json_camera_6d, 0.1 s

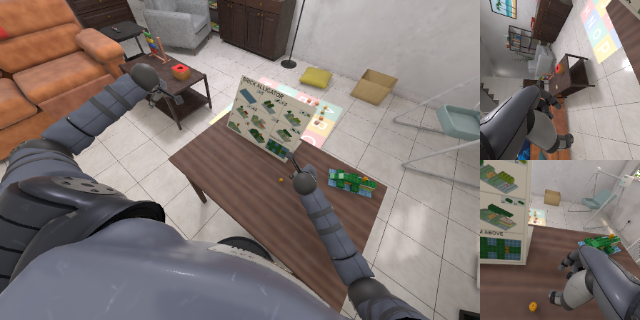R 255 62 724, -18 21 96, 88 -40 25, 24, tips 15 19 124, 15 74 125, 6 43 74, -10 40 66, -21 39 59. L -350 -248 667, -57 35 75, -19 83 -53, 34, tips 15 -13 124, 15 -80 125, 6 -44 74, -10 -40 66, -21 -39 59. Base. Camera 731, 0 -54 -84
{"right": {"position": [0.255, 0.062, 0.724], "rotation": [-0.439, -0.891, 0.116, 0.881, -0.401, 0.251], "gripper": 0.024, "thumb": [0.015, 0.019, 0.124], "index": [0.015, 0.074, 0.125], "middle": [0.006, 0.043, 0.074], "ring": [-0.010, 0.040, 0.066], "little": [-0.021, 0.039, 0.059]}, "left": {"position": [-0.350, -0.248, 0.667], "rotation": [0.803, 0.438, 0.405, -0.186, 0.829, -0.527], "gripper": 0.034, "thumb": [0.015, -0.013, 0.124], "index": [0.015, -0.080, 0.125], "middle": [0.006, -0.044, 0.074], "ring": [-0.010, -0.040, 0.066], "little": [-0.021, -0.039, 0.059]}, "base": [0.000, 0.000, 0.000]}

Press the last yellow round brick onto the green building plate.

{"right": {"position": [0.216, 0.074, 0.744], "rotation": [-0.469, -0.876, 0.109, 0.862, -0.427, 0.275], "gripper": 0.024, "thumb": [0.015, 0.020, 0.125], "index": [0.015, 0.074, 0.125], "middle": [0.006, 0.043, 0.073], "ring": [-0.010, 0.040, 0.066], "little": [-0.022, 0.039, 0.059]}, "left": {"position": [-0.350, -0.248, 0.667], "rotation": [0.803, 0.437, 0.405, -0.186, 0.829, -0.527], "gripper": 0.034, "thumb": [0.015, -0.013, 0.124], "index": [0.015, -0.080, 0.125], "middle": [0.007, -0.044, 0.074], "ring": [-0.010, -0.040, 0.066], "little": [-0.022, -0.039, 0.060]}, "base": [0.000, 0.000, 0.000]}
